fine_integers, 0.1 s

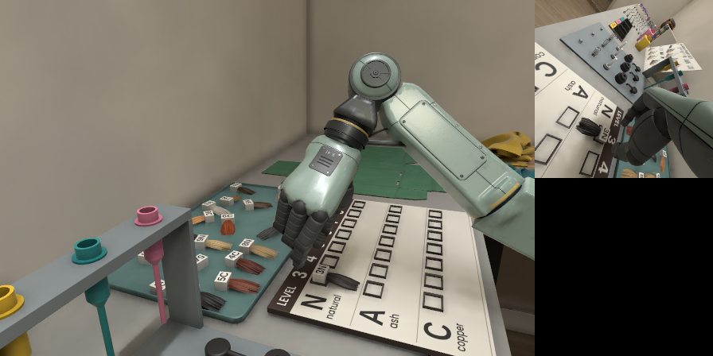R 317 270 868, 28 8 -96, -52 85 -8, 22, tips 19 27 148, 20 85 150, 8 53 90, -14 49 80. Base. Camera -119 514 1149, 88 -36 -32, -39 -92 -3
31708,26978,86750,-7824,27348,21,2230,1920,2729,14842,1987,8461,15045,830,5277,8961,-1368,4861,7965,0,0,0

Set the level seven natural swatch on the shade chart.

34780,25813,86915,-5873,28340,-229,2292,1934,2706,14843,1984,8543,14971,738,5257,8898,-1368,4861,7976,3,0,4
